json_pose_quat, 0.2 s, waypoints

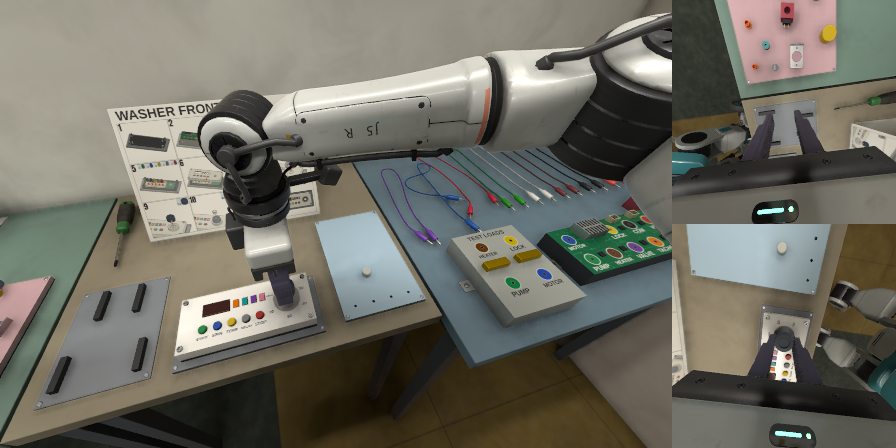R 378 99 78, 0 0 -100, -95 -31 0, 31. L 300 468 147, 0 0 -100, 95 31 0, 38. Base. Camera 151 3 448, 71 3 -70, 4 -100 0
{"right": {"position": [0.378, 0.099, 0.078], "rotation": [0.000, -0.811, 0.586, 0.001], "gripper": 0.031}, "left": {"position": [0.300, 0.468, 0.147], "rotation": [0.002, 0.586, 0.810, 0.001], "gripper": 0.038}, "base": [0.000, 0.000, 0.000]}

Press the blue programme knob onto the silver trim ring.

{"right": {"position": [0.378, 0.099, 0.074], "gripper": 0.001}}
